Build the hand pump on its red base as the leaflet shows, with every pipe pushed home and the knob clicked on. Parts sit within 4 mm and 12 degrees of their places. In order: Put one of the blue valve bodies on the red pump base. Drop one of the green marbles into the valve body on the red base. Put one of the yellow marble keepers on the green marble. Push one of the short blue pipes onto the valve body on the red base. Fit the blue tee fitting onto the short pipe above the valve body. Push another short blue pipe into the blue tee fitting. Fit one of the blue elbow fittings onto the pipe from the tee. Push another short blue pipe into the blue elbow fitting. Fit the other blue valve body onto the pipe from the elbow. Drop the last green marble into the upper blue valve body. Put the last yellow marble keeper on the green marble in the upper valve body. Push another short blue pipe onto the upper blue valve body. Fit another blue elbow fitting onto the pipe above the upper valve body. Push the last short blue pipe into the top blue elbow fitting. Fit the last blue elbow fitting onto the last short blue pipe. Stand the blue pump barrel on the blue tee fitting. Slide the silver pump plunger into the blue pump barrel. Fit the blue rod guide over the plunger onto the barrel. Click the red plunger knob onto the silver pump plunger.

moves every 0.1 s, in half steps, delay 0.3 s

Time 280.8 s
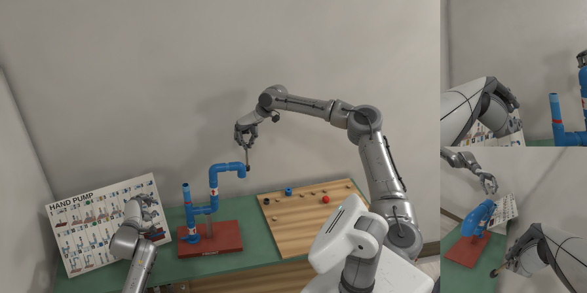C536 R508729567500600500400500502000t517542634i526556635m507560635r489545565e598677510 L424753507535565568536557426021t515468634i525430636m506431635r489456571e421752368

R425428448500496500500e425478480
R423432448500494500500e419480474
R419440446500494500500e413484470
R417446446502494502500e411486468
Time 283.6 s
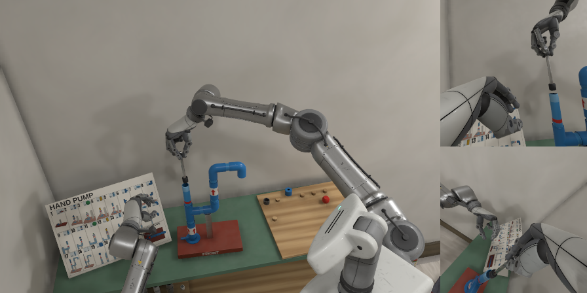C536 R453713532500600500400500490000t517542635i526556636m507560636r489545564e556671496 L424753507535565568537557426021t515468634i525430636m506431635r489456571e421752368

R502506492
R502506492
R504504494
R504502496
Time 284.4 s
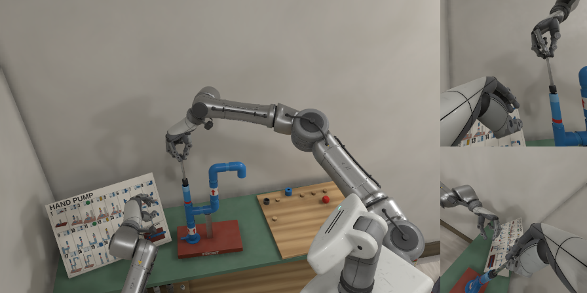C536 R453715530500600500400500490000t517542635i526556636m507560636r489545564e556671496 L424753507535565568537557426021t515468634i525430636m506431635r489456571e421752368

R504500498
R504502496
R504504496
R504506498
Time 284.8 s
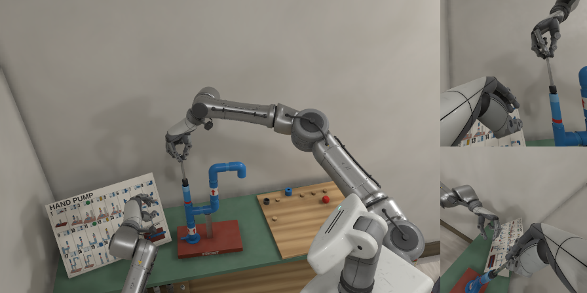C536 R453715530500600500400500490000t517542635i526556636m507560636r489545564e556671496 L424753507535565568537557426021t515468634i525430636m506431635r489456571e421752368

R504506498
R504506498
hold
R506502498
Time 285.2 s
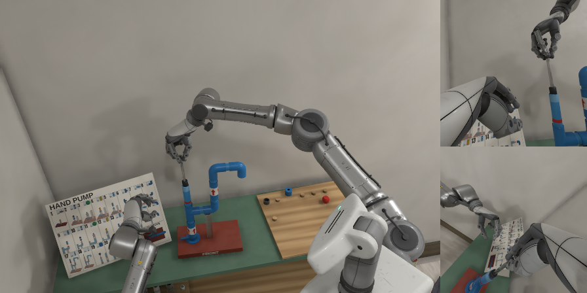C536 R453716530500600500400500490000t517542635i526556636m507560636r489545564e556671496 L424753507535565568537557426021t515468634i525430636m506431635r489456571e421752368

hold
hold
hold
hold
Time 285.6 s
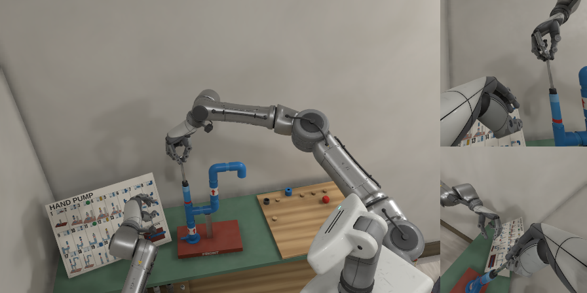C536 R452717530500600500400500490000t517542635i526556636m507560636r489545564e557672497 L424753507535565568537557426021t515468634i525430636m506431635r489456571e421752368

R506512500
R510526500
R512536502e500516508
R510540500
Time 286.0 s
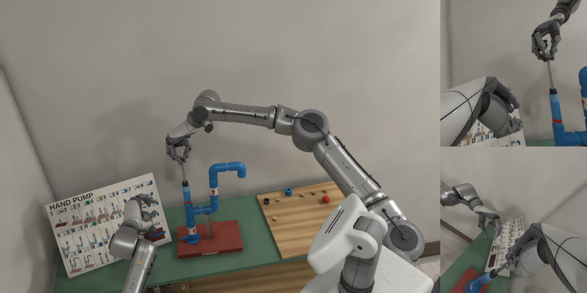C536 R453718530500600500400500490000t517542635i526556636m507560636r489545564e557672497 L424753507535565568537557426021t515468634i525430636m506431635r489456571e421752368

R506544498
R504548498
R504544500
R504536498
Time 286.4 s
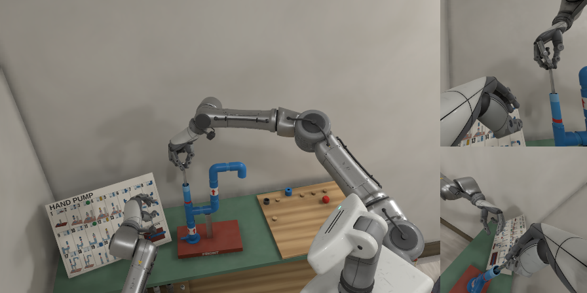C536 R454726530500600500400500490000t517542635i526556636m507560636r489545564e559674499 L424753507535565568537557426021t515468634i525430636m506431635r489456571e421752368

R504526498
R504518496
R504508498
R504502498
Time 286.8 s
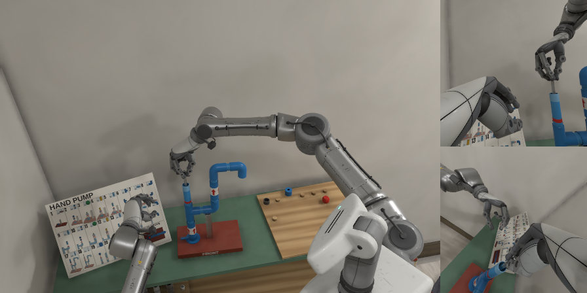C536 R454735531500600500400500490000t517542635i526556636m507560636r489545564e560678501 L424753507535565568537557426021t515468634i525430636m506431635r489456571e421752368

Re486504496
hold
hold
hold
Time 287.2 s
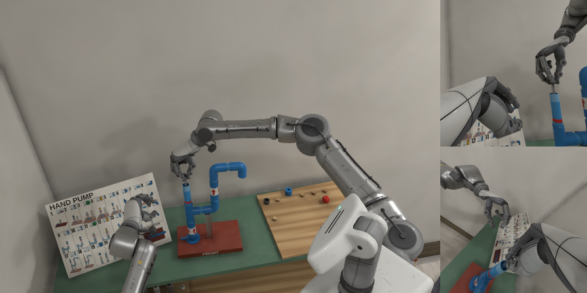C536 R454737530500600500400500490000t517542635i526556636m507560636r489545564e560679501 L424753507535565568537557426021t515468634i525430636m506431635r489456571e421752368

Rt500505498m500497498
Rt500502500i500499500m500499500
Rt500499500i500501500m500501500
R504498498
Rt500499500i500502500
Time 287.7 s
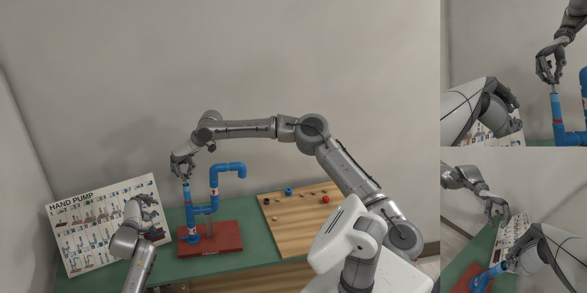C536 R454737531500600500400500490000t517542635i526556636m507560636r489545564e560678501 L424753507535565568537557426021t515468634i525430636m506431635r489456571e421752368

Rt500499500i500502500m500501500
Rt500497500i500504500m500503500
Rt499494499i500509499m500507499r500499502
Rt499491499i500512499m500509499r500499504
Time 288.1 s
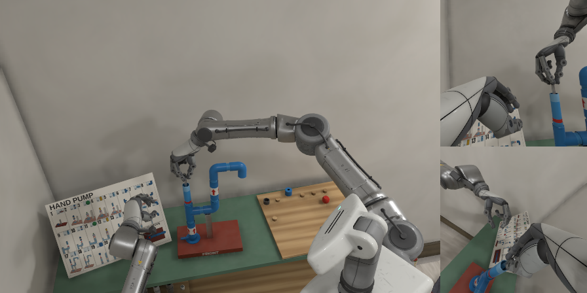C536 R454737530500600500400500490003t517540635i526557636m507562636r489545564e560678501 L424753507535565568537557426021t515468634i525430636m506431635r489456571e421752368

Rt499494500i500510500m500506500r500499505
Rm500502500r500500504
Rt500499500r500500503
R504496498t500499500m500501500
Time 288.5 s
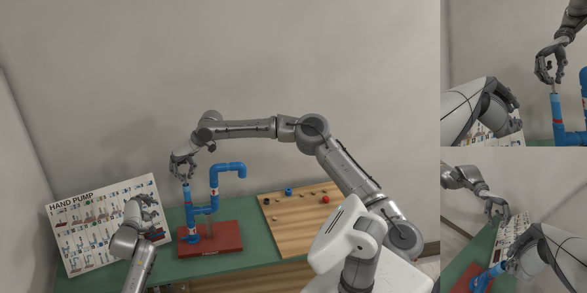C536 R454737531500600500400500490018t516533634i526567635m507569635r489544567e560678501 L424753507535565568537557426021t515468634i525430636m506431635r489456571e421752368

R504480498t499495500i500504500m500504500
R504462498t499492500i500508500m500508500
R504448498500502500500t498490500i500510500m500510500
R506440500500504500500i500508500
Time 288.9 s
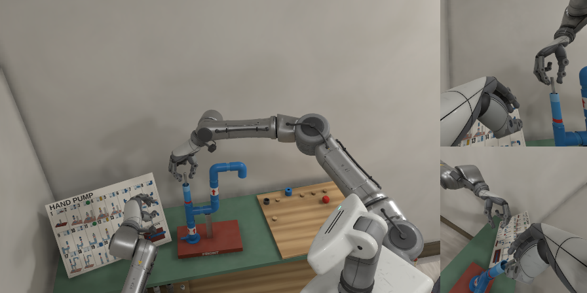C536 R454737531500600500400500490023t515531634i526570635m507571635r489543571e560678501 L424753507535565568537557426021t515468634i525430636m506431635r489456571e421752368

R514422504500506500500e492472484
R528410513500510500500t500498500e502462484
R551418525500514500500e524462495
R573440538500516500500
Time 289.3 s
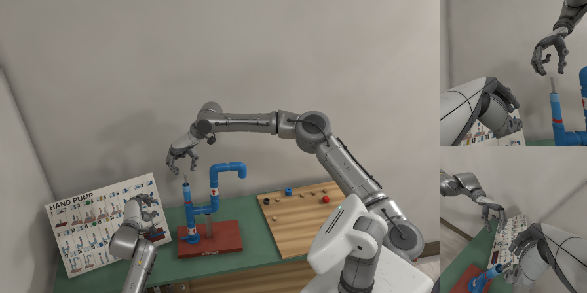C536 R454727531500600500400500492042t514522634i526580635m507580635r489543571e560675500 L424753507535565568537557426021t515468634i525430636m506431635r489456571e421752368

R589476550500516500500
R593508555500518500500
R593534555500520500500e569502522
R589546548500520498500e566504518
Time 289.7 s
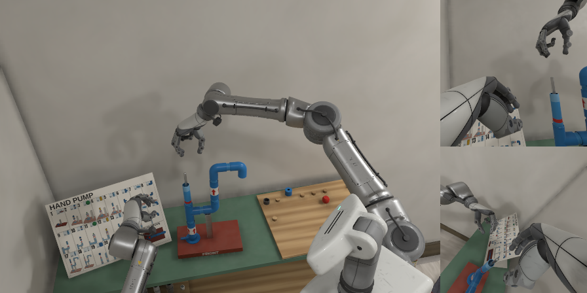C536 R463712536500600500400500501045t514520634i526582635m507581635r489543571e567666499 L424752507535565568537557427021t515468634i525430636m506431635r489456571e421752368

R585550546500520498500e562510516
R583556544500520500500e556514516
R581562544500522500500e552514511
R579564544500522500500e546516511
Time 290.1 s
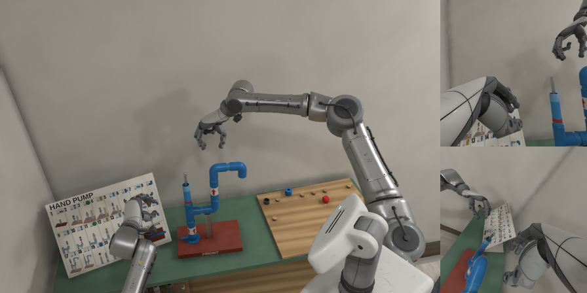C536 R484718549500600500401500516045t514520634i526582635m507581635r489543571e588665504 L424753507535565568537557426021t515468634i525430636m506431635r489456571e421752368

R577566544500520500500e540518511
R577568542500520500500
R575570540500522500500
R573570540500520500500
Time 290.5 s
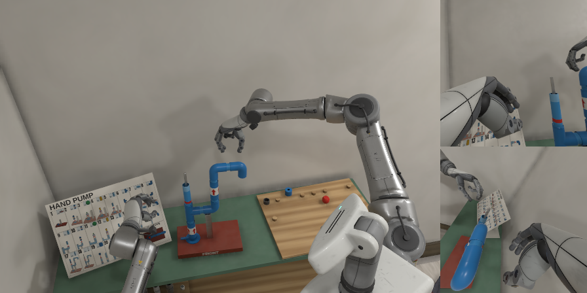C536 R500732559500600500405500532045t514520634i526582635m507581635r489543571e600667506 L424752507535565568536557426021t515468634i525430636m506431635r489456571e421752368

R573570540500518498500e520524509
R571574540502518498500e514524508
R569574538502518500500e512528510
R569576536500516500500e512534510
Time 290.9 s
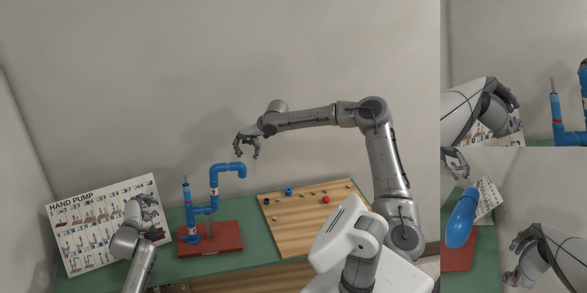C536 R514745567500600500410500544045t514520634i526582635m507581635r489543571e607670507 L424753507535565568536557426021t515468634i525430636m506431635r489456571e421752368

R569574536500514500500
R569576538502514500500
R565578538502510500500
R563580534
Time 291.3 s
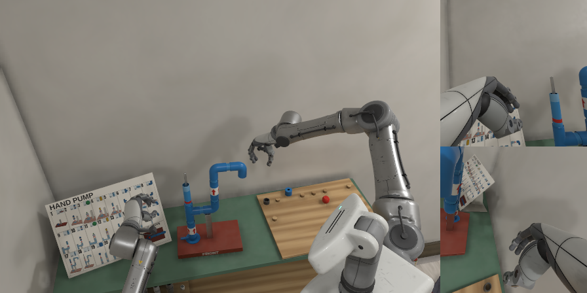C536 R530763577500600500417500556045t514520634i526582635m507581635r489543571e612677509 L424753507535565568536557426021t515468634i525430636m506431635r489456571e421752368

R563582534
R563584534e508576516
R559586532
R553586529502502500500
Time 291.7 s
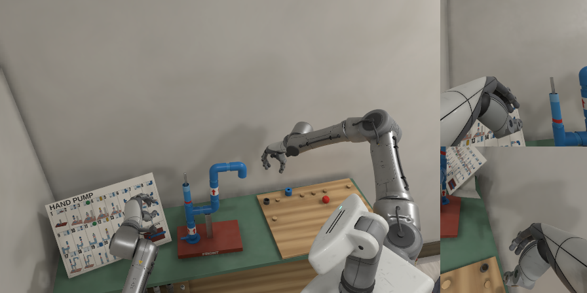C536 R544780585501600500420501560045t514520634i526582635m507581635r489543571e616690513 L424752507535565568536557426021t515468634i525430636m506431635r489456571e421752368

R547586525
R537580519
R522564509
R510544500
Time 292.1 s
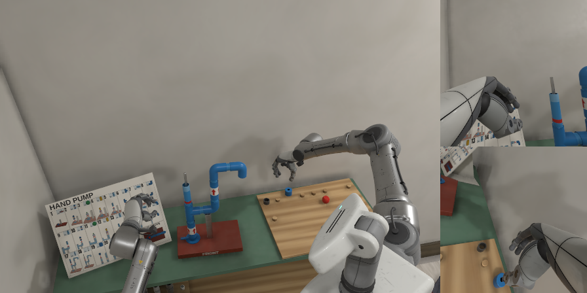C536 R556799593501600500421501561045t514520634i526582635m507581635r489543571e618706515 L424753507535565568536557426021t515468634i525430636m506431635r489456571e421752368

R502522498
R500508498
hold
hold
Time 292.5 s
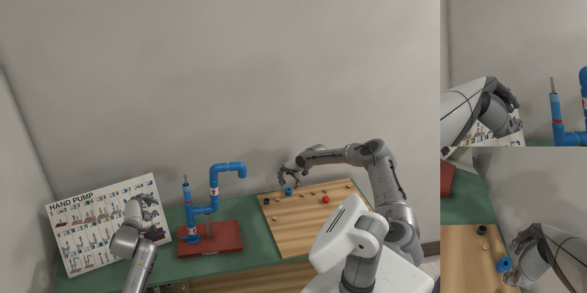C536 R560811595500600500421500561045t514520634i526582635m507581635r489543571e618716515 L425753508535565568536557426021t515468634i525430636m506431635r489456571e421752368

hold
hold
hold
R496494496
R494494496
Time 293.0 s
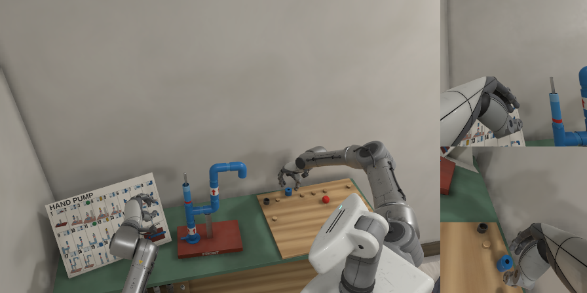C536 R560813596500600500421500561045t514520634i526582635m507581635r489543571e617717515 L424753507535565568536557426021t515468634i525430636m506431635r489456571e421752368

hold
hold
hold
R496510494500498500500
R494522494500498502500
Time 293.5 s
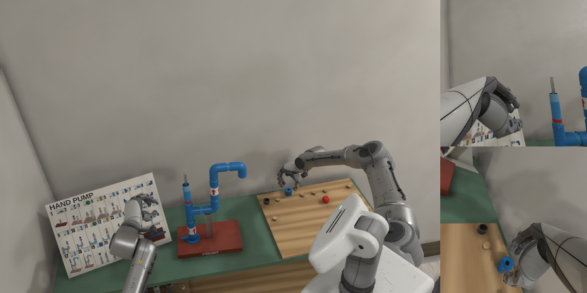C536 R559812595501600500421500561045t514520634i526582635m507581635r489543571e617717515 L424753507535565568536557426021t515468634i525430636m506431635r489456571e421752368

R496530494e482536502
R500526498500500500500e478530501
R500518496
R500506496
